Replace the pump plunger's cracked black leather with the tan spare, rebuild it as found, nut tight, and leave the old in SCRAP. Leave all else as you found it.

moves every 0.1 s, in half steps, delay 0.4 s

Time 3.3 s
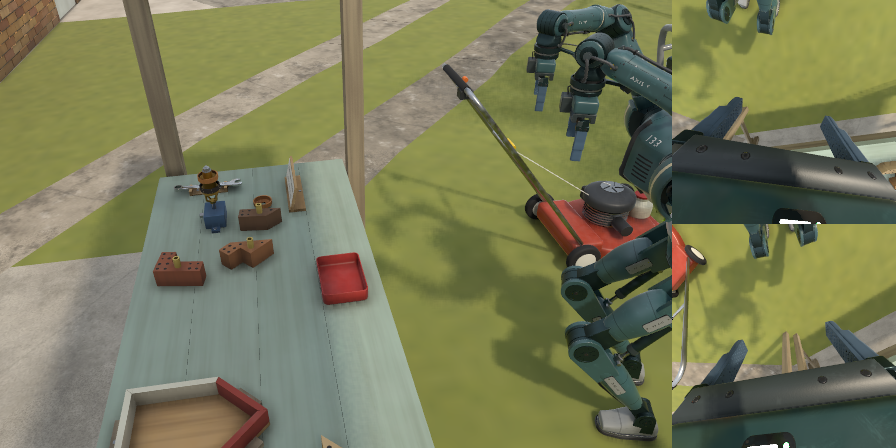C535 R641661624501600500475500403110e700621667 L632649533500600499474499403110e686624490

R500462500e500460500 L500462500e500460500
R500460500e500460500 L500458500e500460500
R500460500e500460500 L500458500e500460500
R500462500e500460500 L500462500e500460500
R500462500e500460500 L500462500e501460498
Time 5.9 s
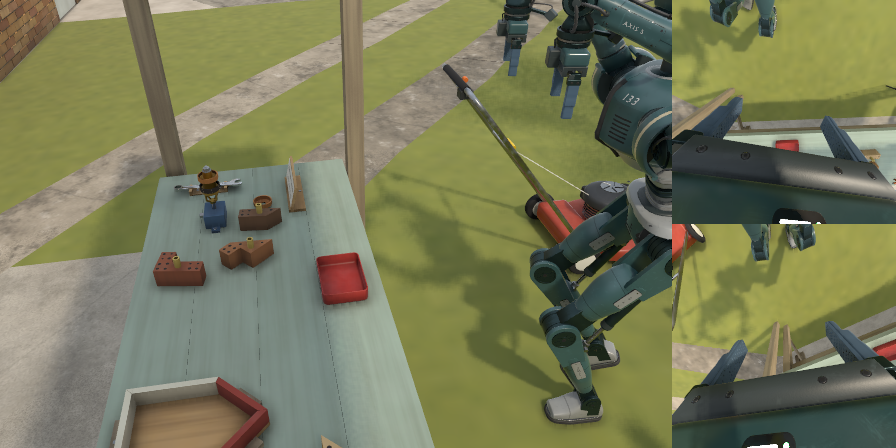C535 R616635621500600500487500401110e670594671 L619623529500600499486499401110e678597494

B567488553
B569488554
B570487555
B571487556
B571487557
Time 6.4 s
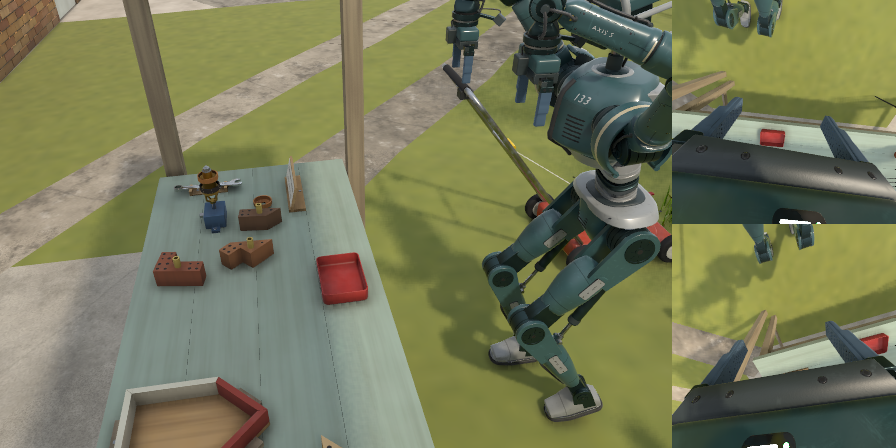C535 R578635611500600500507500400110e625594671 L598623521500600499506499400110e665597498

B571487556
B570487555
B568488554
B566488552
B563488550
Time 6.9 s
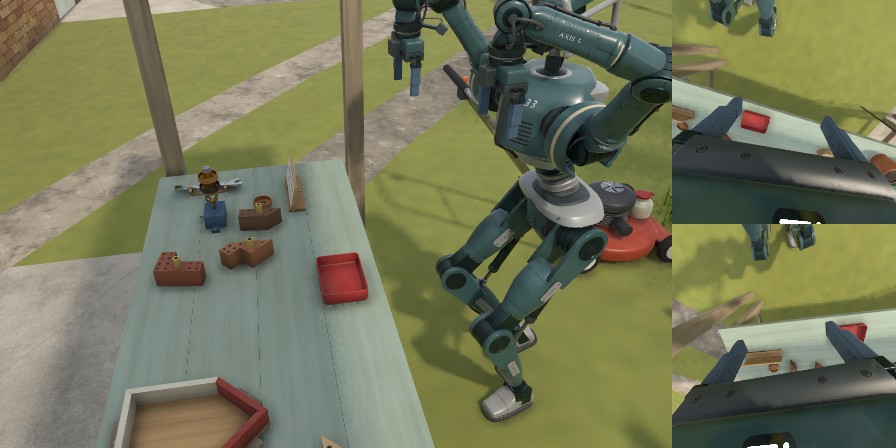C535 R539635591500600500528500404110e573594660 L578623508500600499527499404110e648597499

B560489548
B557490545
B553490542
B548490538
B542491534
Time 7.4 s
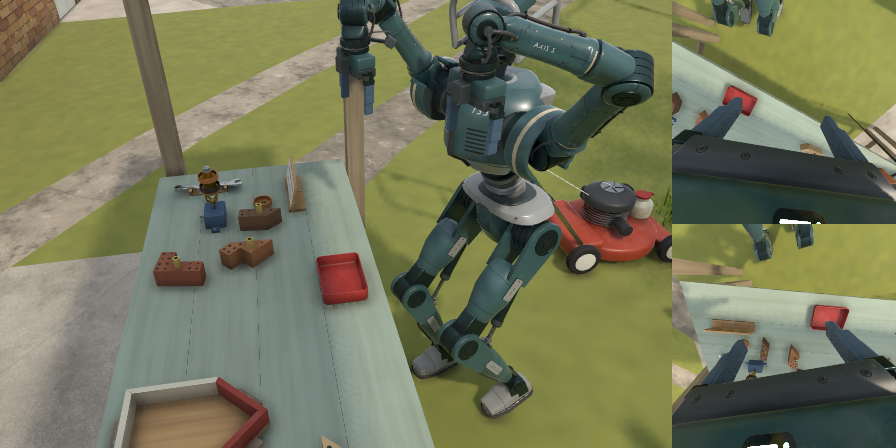C535 R510635568500600501545500410110e527594640 L564623493500600499544499410110e633597497

B537492529
B532493525
B526495521
B520496516
B513497510
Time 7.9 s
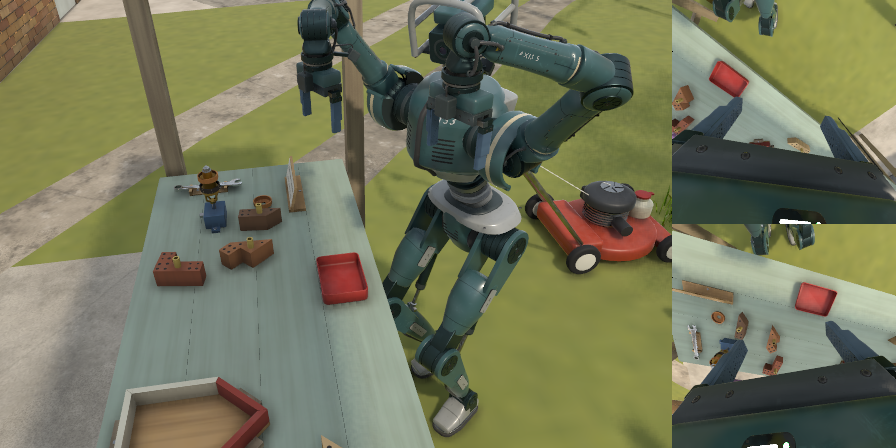C535 R488635543500600501559500419110e495594618 L553623478500600499558499419110e622597493

B507498505
hold
hold
hold
hold
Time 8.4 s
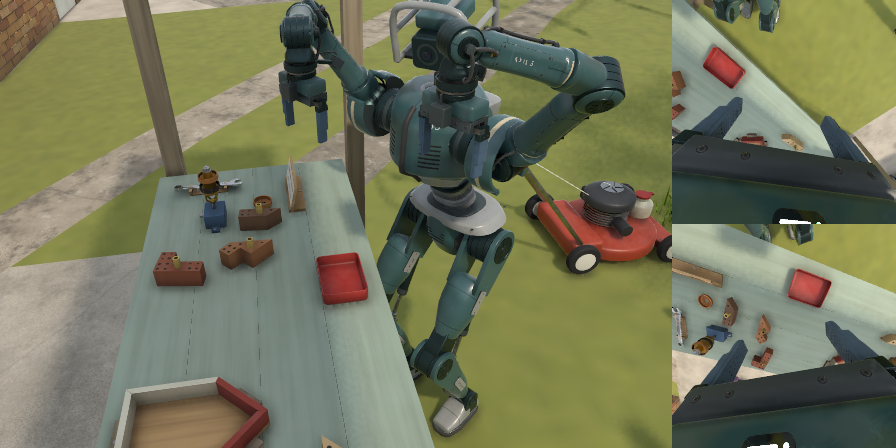C535 R481635532500600501564500423110e481594606 L550624472500600499563499423110e617597491

hold
R481504512500502500500
R460508527500506500500
R438514544500520500500
R423518553500534500500e476508551
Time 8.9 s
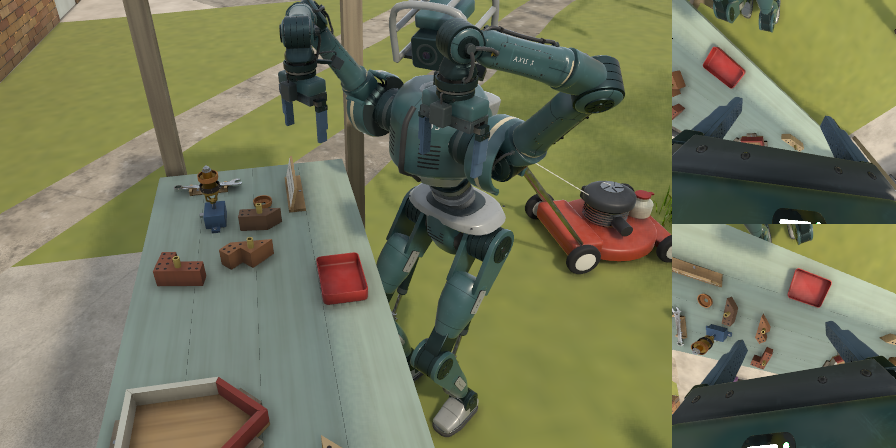C535 R481635532500600501564500423110e481594606 L550623472500600499563499423110e616597491

R416522557500550500500
R415524558500564500500e469520551
R415526558500572500500e468524548
R415528558500574500500e467530546
R416530557500572500500e469530542
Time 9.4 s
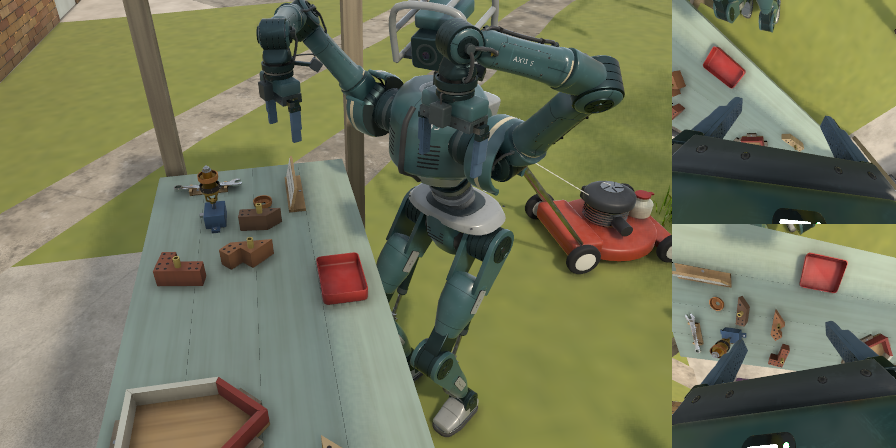C535 R466639542500600500548500412110e476596614 L550623472500600499563499423110e616597491

R416534557502572501500e469534540
R419536556502574501500e466540536
R419540556500574500500e469542535
R419542556500574500500e474540531
R423546553500574500500e476540528
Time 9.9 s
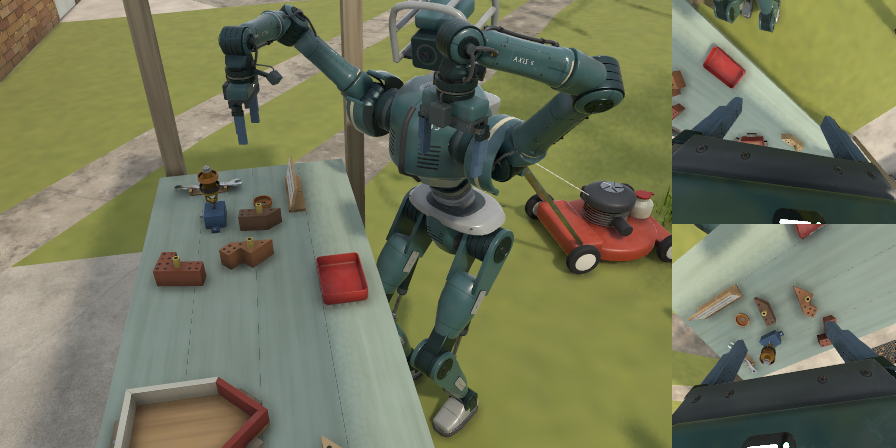C535 R443646558501600500482500402110e467602627 L550623472500600499563499423110e616597491

R424552552502574501500e475544525
R428560549502572501500e476546520
R434568546500568500500e476550520
R440574541499564502500e479548520
R452580532501550503500e481550516
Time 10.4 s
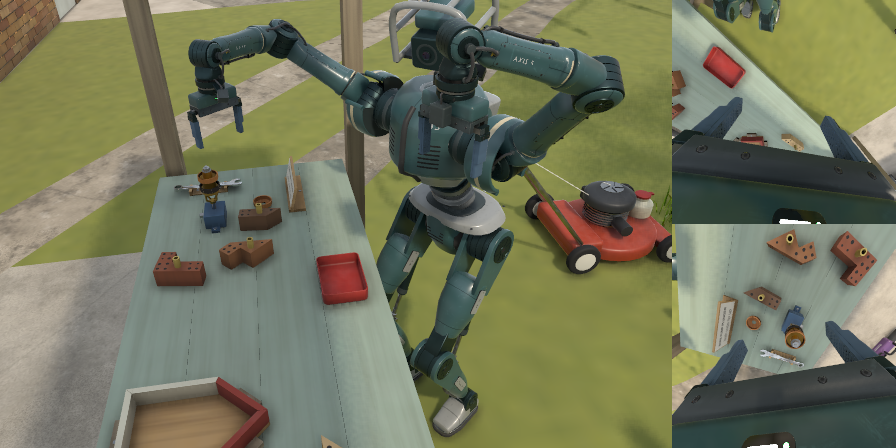C535 R421658573501600500423500437110e459614636 L550623472500600499563499423110e616597491

R467580524502536501500e484546514
R480566514500520500500e490532508
R491546506499508502500
R499524502
R500506500500500500500
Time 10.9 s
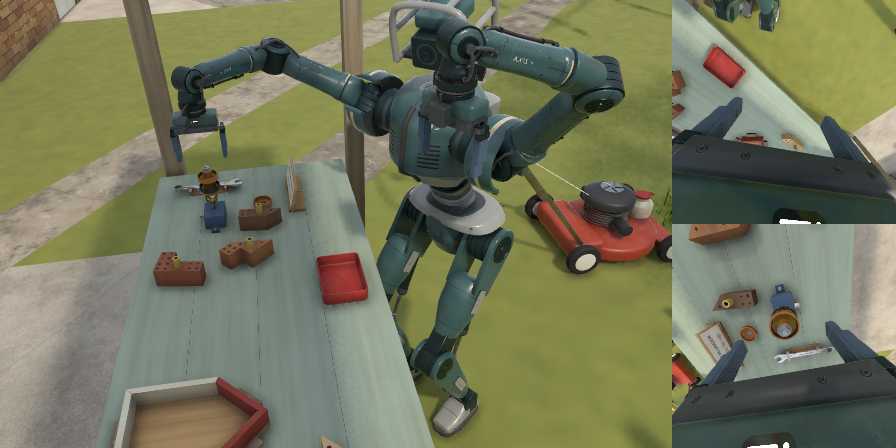C535 R405678583500600500401500488110e453627641 L550623472500600499563499423110e616597491

hold
hold
hold
hold
hold
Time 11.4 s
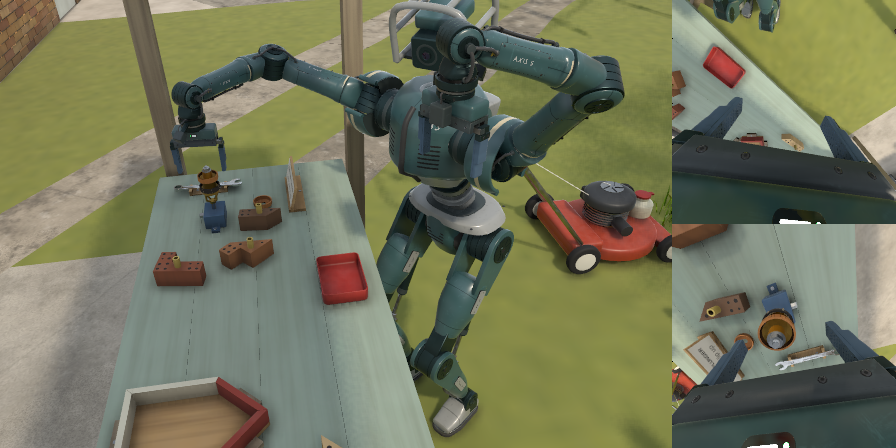C535 R403686585500600500400500495110e451632643 L550623472500600499563499423110e616597491

R500480500
R499464506500504500460
R492474528500514500460
R485496554500526500460
R480520575500554500460
R478536585500578500460e507534554
R477544587500590500464
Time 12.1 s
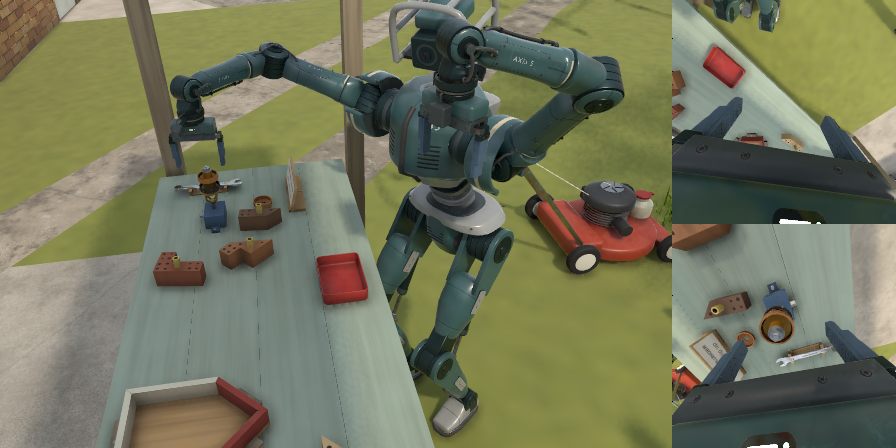C535 R403682586500600500400500497105e452631643 L550623472500600499563499423110e616597491

R477550587500594500500e510542548
R478554582500594500500
R479558581500592500500
R480560575500584500500
R483560567500572500500
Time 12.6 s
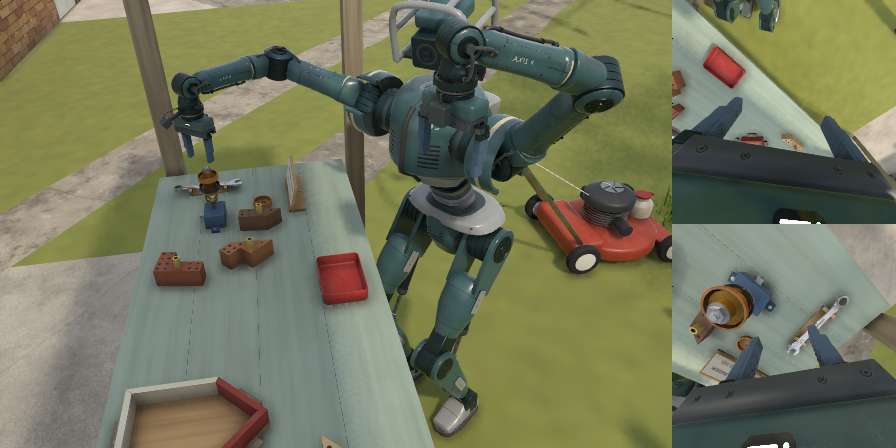C535 R398688605500600500413500550065e454637655 L550623472500600499563499423110e616597491

R488552547502546501500
R493540526502520501500
R498522511500506500500
R499506502
hold
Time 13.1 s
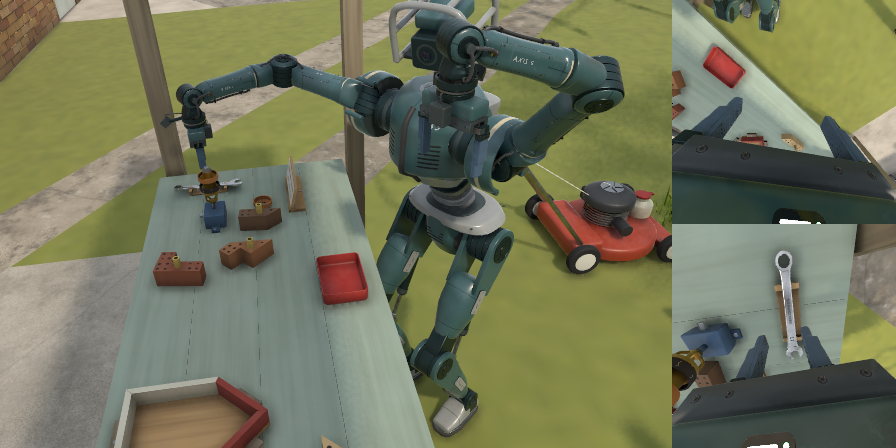C535 R392705627500600500480501598047e457646664 L550623472500600499563499423110e616597491

hold
hold
R500500500
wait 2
R501524498
R502548497500502500500
R500562496
R500564496
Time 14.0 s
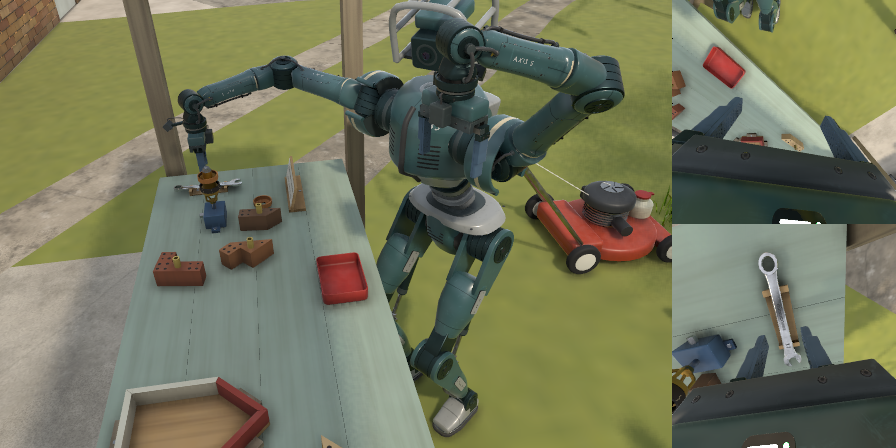C535 R391709629500600500485500599047e457648665 L550623472500600499563499423110e616597491

R501554498
R500538500
R500520500
hold
hold
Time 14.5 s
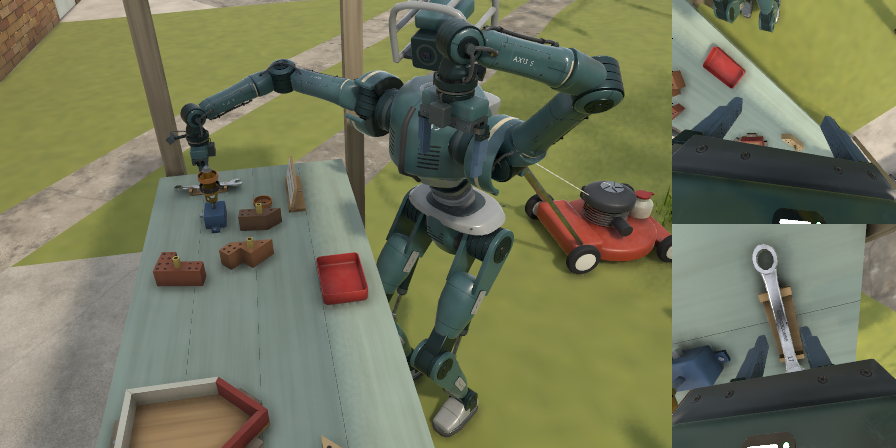C535 R392720628500600500486500599047e456651664 L550623472500600499563499423110e616597491

R500498500500500500460
R500500500500500500460
R500500500500500500460
R500500500500500500466
hold
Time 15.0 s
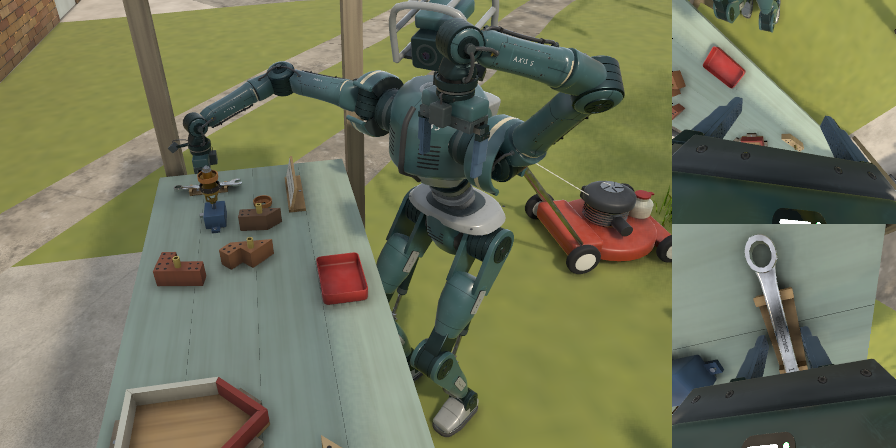C535 R392727628500600500486500599047e455652663 L550623472500600499563499423110e616597491

hold
hold
hold
R500474500
R500448500500498500500
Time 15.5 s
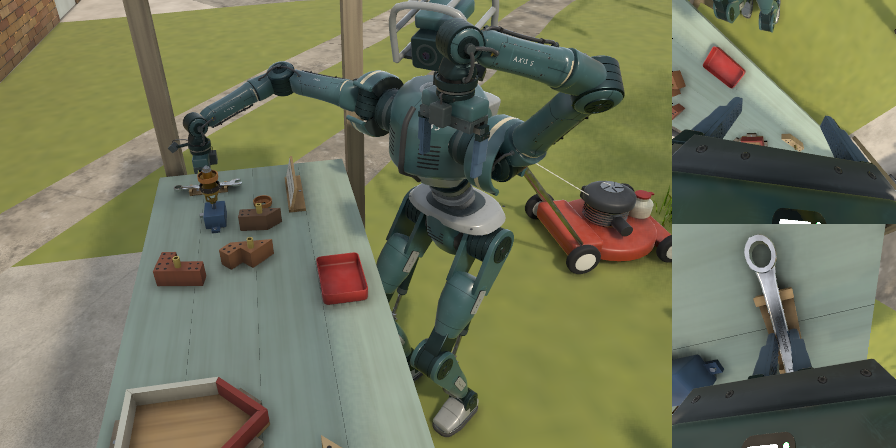C535 R392727628500600500486500599017e455652663 L550623472500600499563499423110e616597491

R501420494500490500500
R506406487500482500500
R509412482500476500500
R511428478501472498500
R512440472501468498500
R514444469500464500500
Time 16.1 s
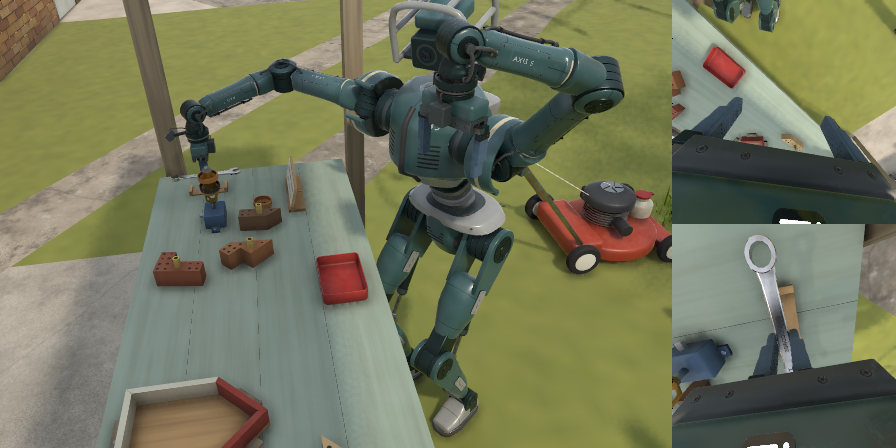C535 R392714627500600500481500598017e457650664 L550623472500600499563499423110e616597491

R516448466500462500500
R519450462500462500500
R519454458500462500500
R521458454500462500500
R520462451500462500500e494476480
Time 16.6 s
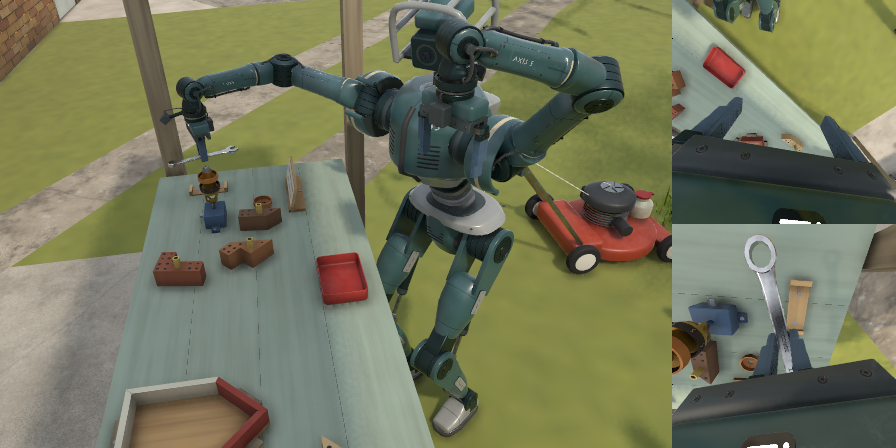C535 R395695620500600500453500588017e457646664 L550623472500600499563499423110e616597491

R521464450500462500500e495474478
R525468447500464500500
R526472446500464500500
R525474445500462500500
R525478445499462497500
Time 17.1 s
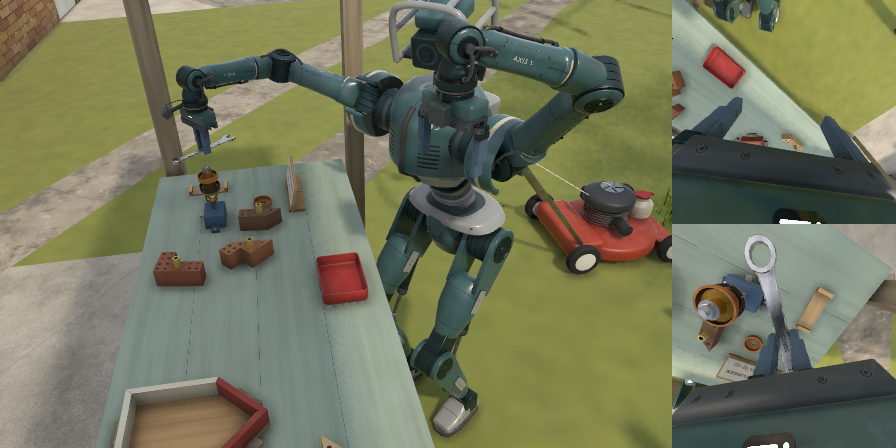C535 R401684608500600500424500565017e455641660 L550623472500600499563499423110e616597491

R526482443499462497500
R526486443500462500500
R527488441499462502500
R525490440500462500500
R525494440500462500500
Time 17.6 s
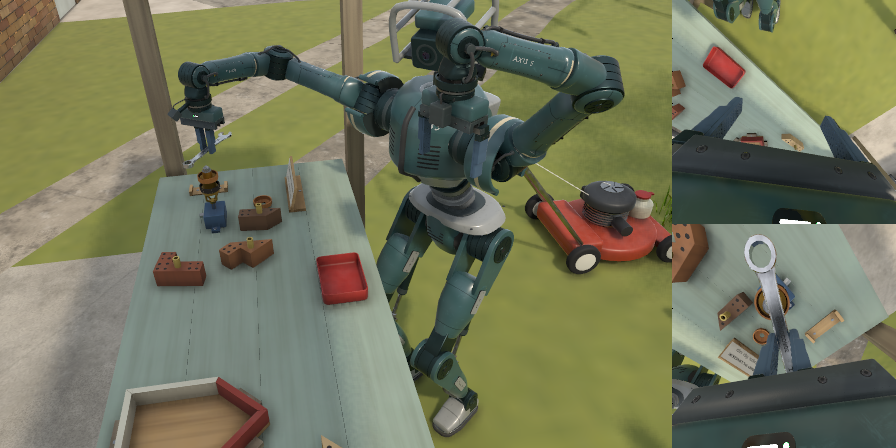C535 R408677593500600500406500535017e453636653 L550623472500600499563499423110e616597491

R525496440500464500500e495484462
R525500440500464500500
R524504442500464500500
R524512442498466499500
R522518441498470499500
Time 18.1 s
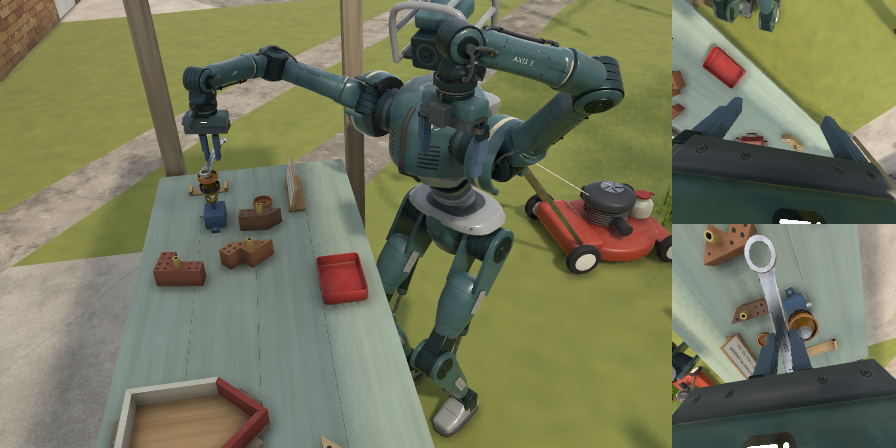C535 R415675577500600500400500499017e451633643 L550623472500600499563499423110e616597491

R515534448500476500500
R506548459500480500500
R495548485500486500500
R487538506
R489520510
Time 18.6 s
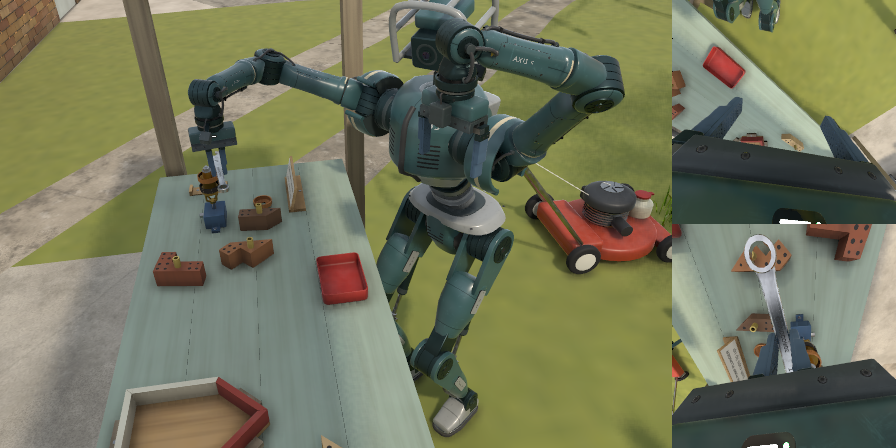C535 R421678561500600500405500468017e449631632 L550623472500600499563499423110e616597491

R497506505
hold
hold
hold
hold
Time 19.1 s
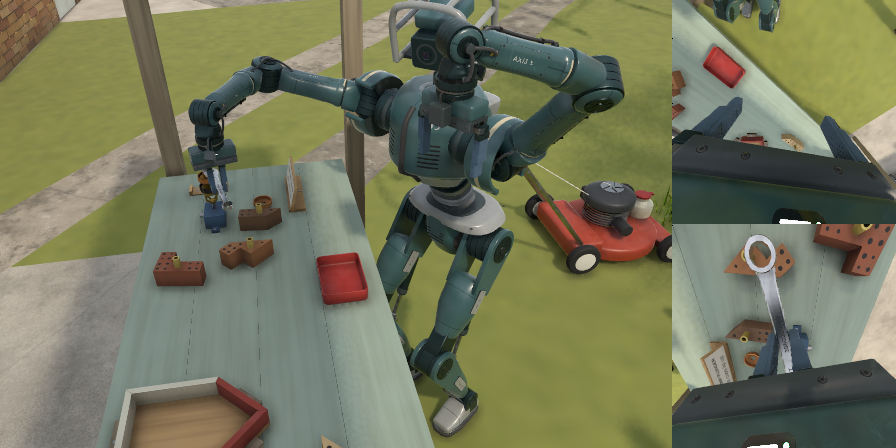C535 R420688559500600500408500461017e448636628 L550623472500600499563499423110e616597491

R499498502
R496498507
R492498509
R493500507
R495500509
R495500509
R492498509500498500500
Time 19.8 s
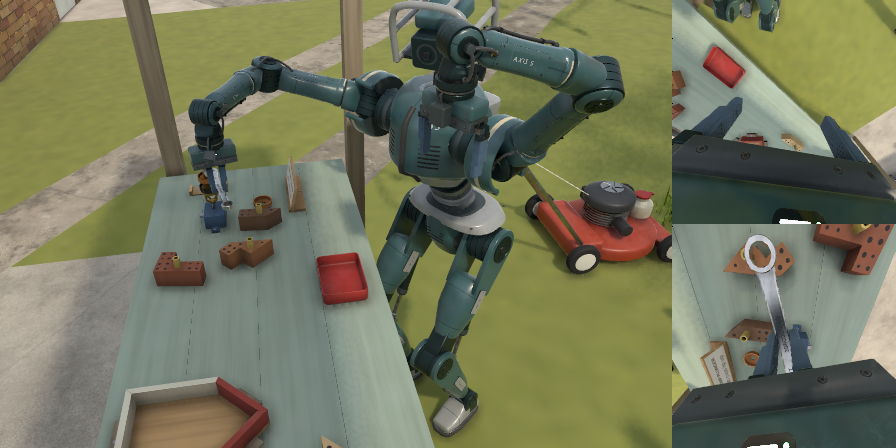C535 R420687559500600500408500461017e448636629 L550623472500600499563499423110e616597491

R492498509
R493498507
R493500507
R493500507
R495500509
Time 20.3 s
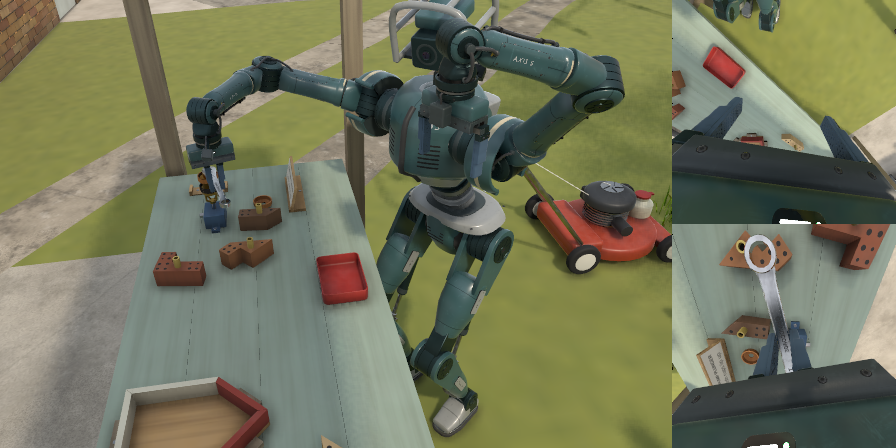C535 R418687562500600500408500461017e448636630 L550623472500600499563499423110e616597491

R495500509
R493498507
R492500509
hold
hold
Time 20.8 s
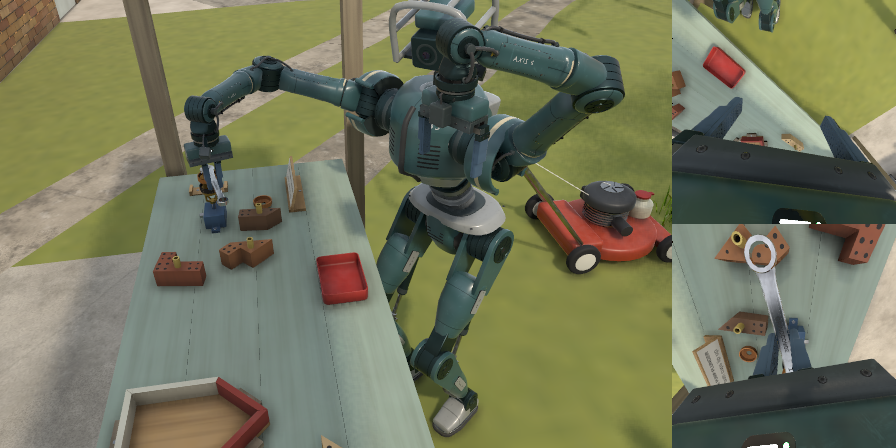C535 R416687564500600500408500461017e448636632 L550623472500600499563499423110e616597491

R496500510502496501500
R501500510502492501500e502492504
R504500509502488501500
R503500511503488502500
R504500512502486501500
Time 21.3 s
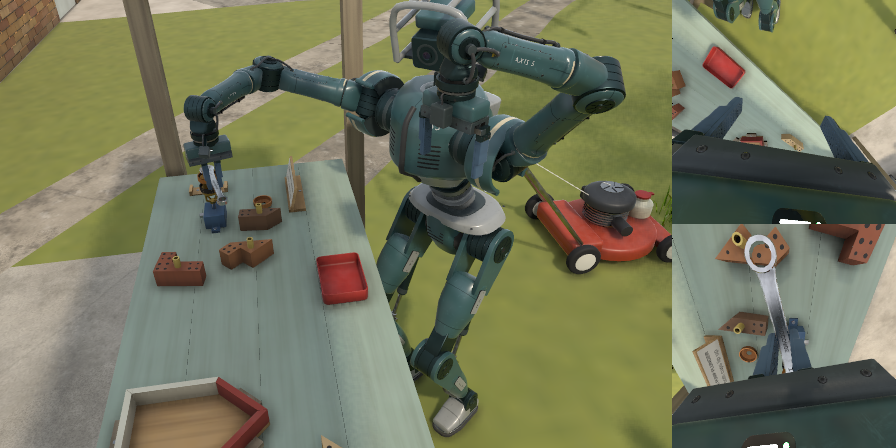C535 R416687564501600499408501460017e448637632 L550624471500600499563500423110e616597491

R504500512502486501500
R504498512502486501500
R503498511503488499500
hold
hold
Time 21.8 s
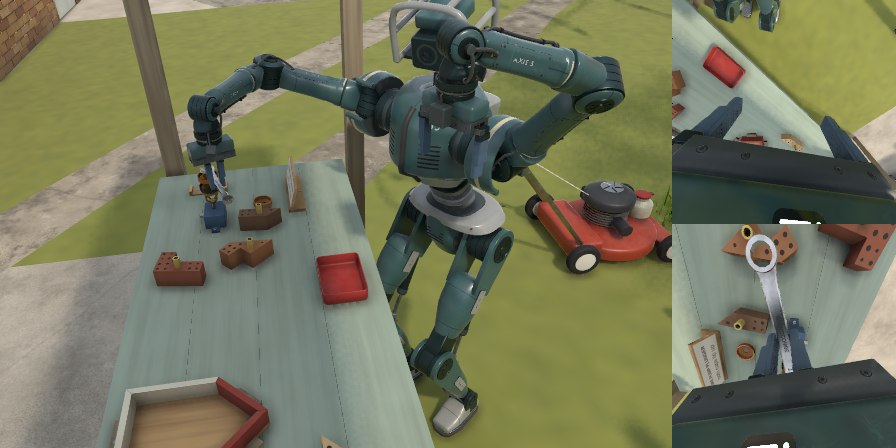C535 R418687565500600499412500452017e448636634 L550624471500600500563499423110e616597491

hold
R504500509502490501500
R509500512502482501500
R513498517502474501500
R515498518502470501500
R515498521502468501500
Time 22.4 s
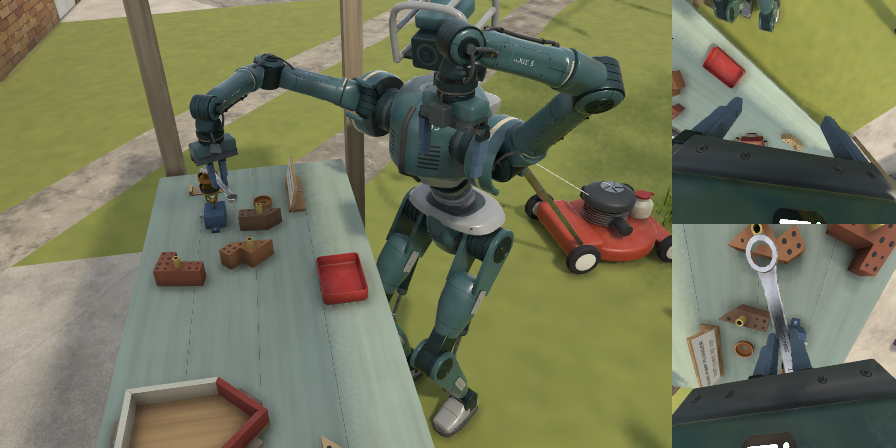C535 R419687566500600499415500447017e448636635 L550623472500600499563499423110e616597491

R514498523502466501500
R513498524502466501500
R511498523502466501500
R509498524502468501500
R507498523502468501500
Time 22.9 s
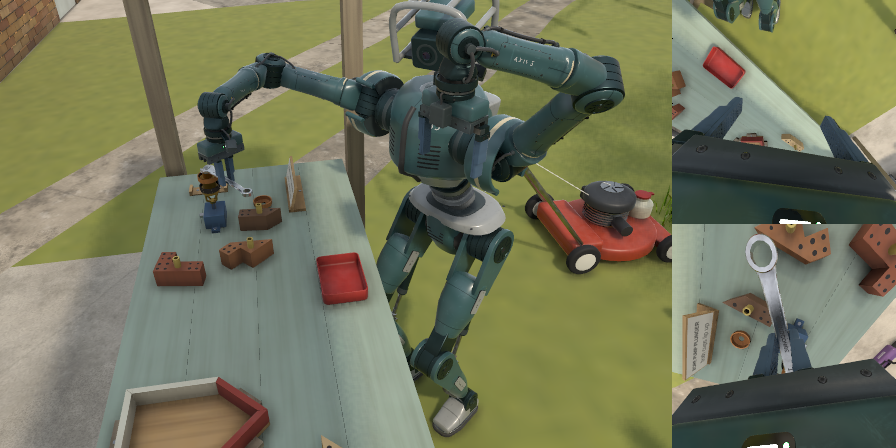C535 R423687569500600499429500430017e449637640 L550623472500600499563499423110e616597491

R506498525502468501500
R504500524502468501500
R500500519501474503500
R499500513501482503500
Re502496504
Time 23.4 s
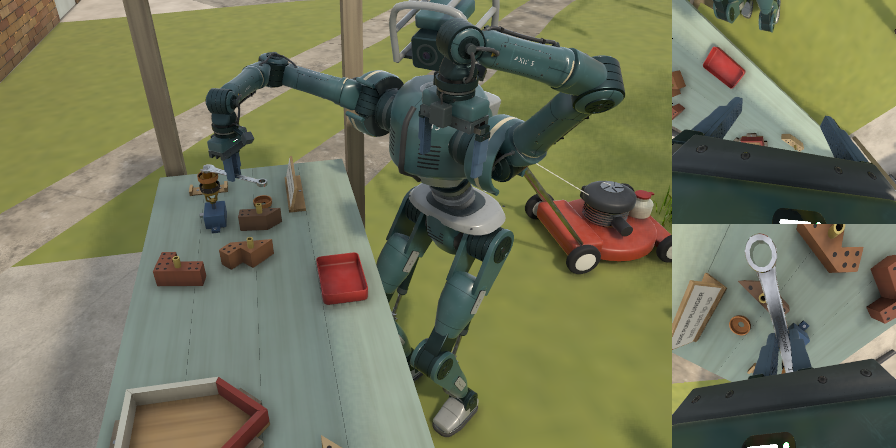C535 R427687575501600500456500410017e450639646 L550623472500600499563499423110e616597491

hold
hold
R514498499
R531496500
R534480506500502500500
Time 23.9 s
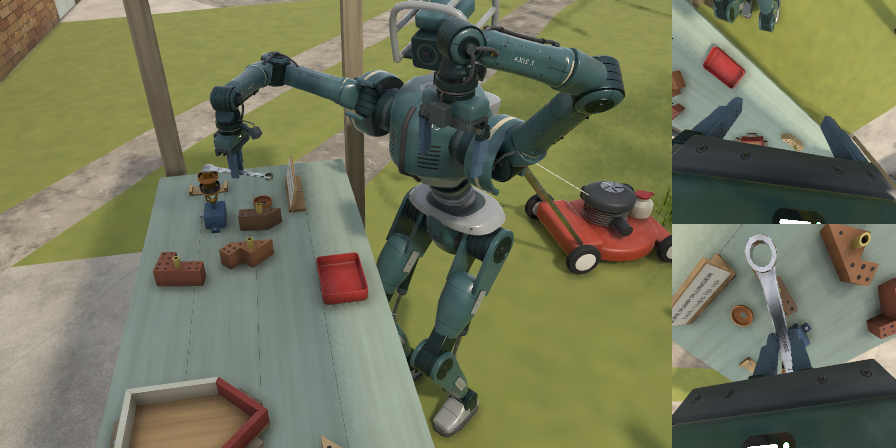C535 R429687579500600500471500404017e451640650 L550623472500600499563499423110e616597491

R521462520499508497500
R493452542501526498500
R465448561500546500500
R447458571500568500500e517498534
R442470572500582500500e516500531
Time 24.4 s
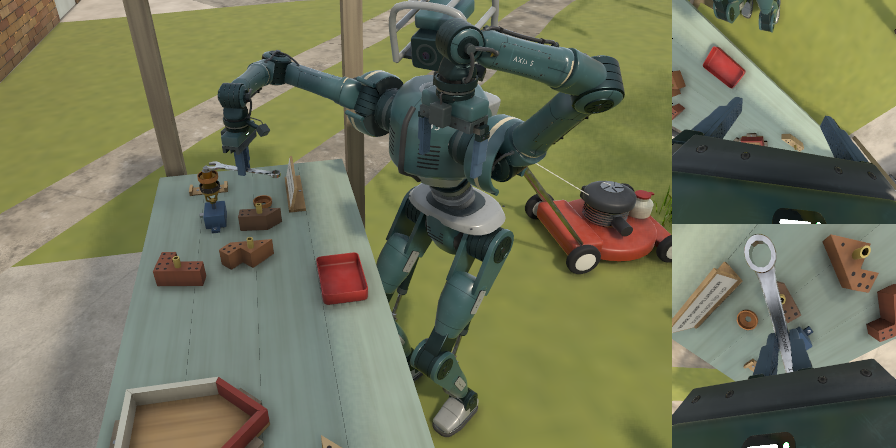C535 R433686579499600500471500404017e452639652 L550623472500600499563499423110e616597491

R437484572500590500500e514506527
R436494571502592501500
R434506570502590501500
R435520568502590501500
R436534566500590500500
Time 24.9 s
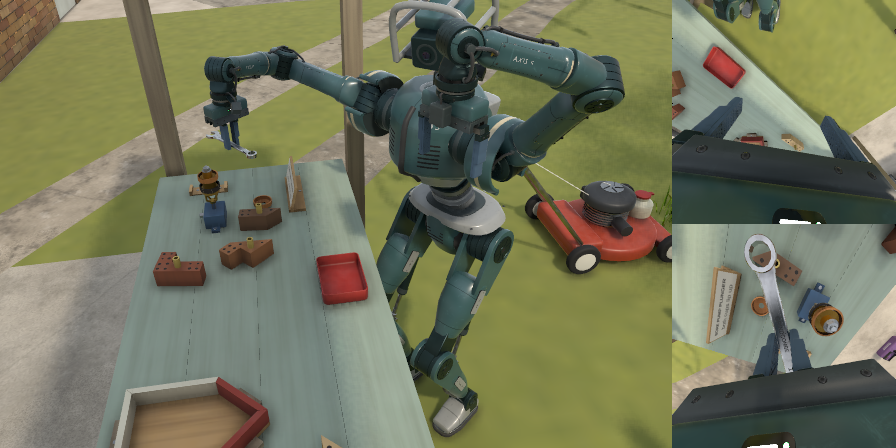C535 R423674597500600500423500436017e456639660 L550623472500600499563499423110e616597491

R440546559500590500500
R447560552502590501500
R455570547502590501500e501512506
R463578538501590503500
R471584529501590503500
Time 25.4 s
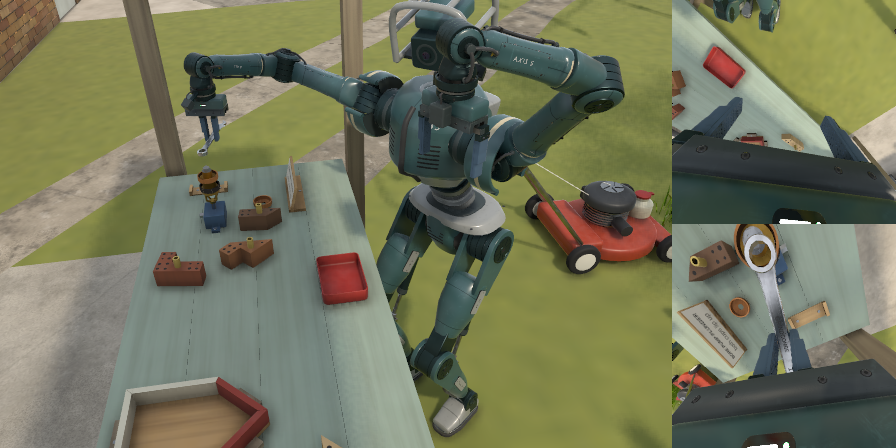C535 R406678614501600500400501509017e458643665 L550623472500600499563499423110e616597491

R478592521500584500500
R482594517500576500500
R488590512502558501500
R494582506499538502500
R499562502499520502500
